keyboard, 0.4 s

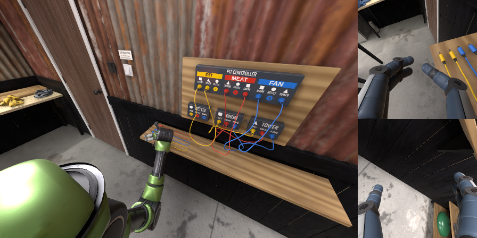R 381 777 109, 61 47 64, 66 -74 -9, 126, tips 0 -75 146, 12 74 147, -12 74 147. L -202 558 596, -77 52 37, 58 33 75, 15, tips 0 17 145, 12 -15 147, -12 -16 146. Base. Head 27 34. Camera 1515, 0 57 82, 100 0 0

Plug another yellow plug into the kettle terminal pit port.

L> d1 r1 s1 x1 B 3 38 0.0
